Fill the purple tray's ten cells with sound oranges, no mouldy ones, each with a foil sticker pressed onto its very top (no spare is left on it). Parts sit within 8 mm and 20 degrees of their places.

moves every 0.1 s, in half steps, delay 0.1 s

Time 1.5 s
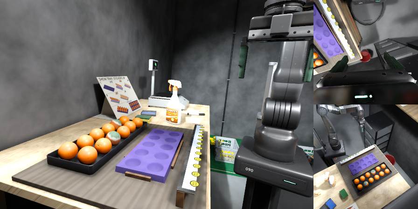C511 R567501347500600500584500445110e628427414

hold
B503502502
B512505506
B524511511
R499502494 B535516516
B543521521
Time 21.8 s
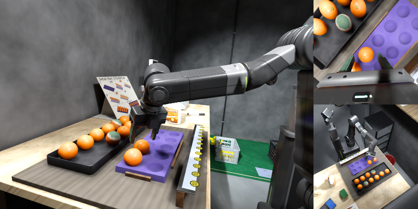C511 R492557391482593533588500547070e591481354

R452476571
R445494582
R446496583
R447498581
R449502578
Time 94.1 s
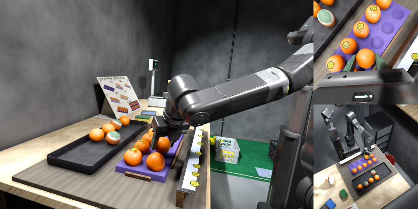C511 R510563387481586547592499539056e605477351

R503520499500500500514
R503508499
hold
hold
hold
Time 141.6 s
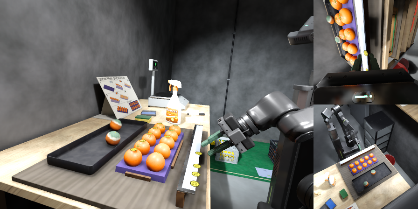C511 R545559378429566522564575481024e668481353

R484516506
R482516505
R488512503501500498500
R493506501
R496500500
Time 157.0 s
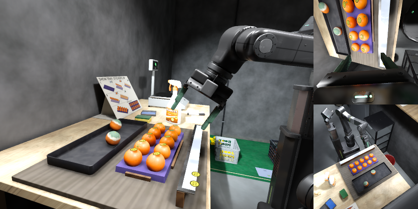C511 R527531369455588514584547474090e644475354

hold
hold
hold
hold
hold
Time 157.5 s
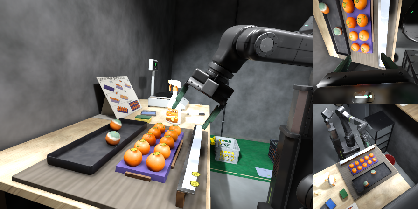C511 R527531369455588514584547474090e645475354

hold
hold
hold
hold
hold
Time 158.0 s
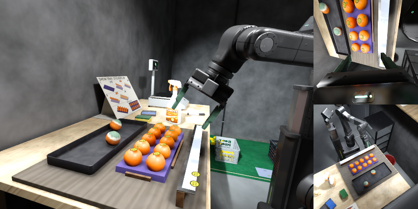C511 R527531369455588514585547474090e645475354

done
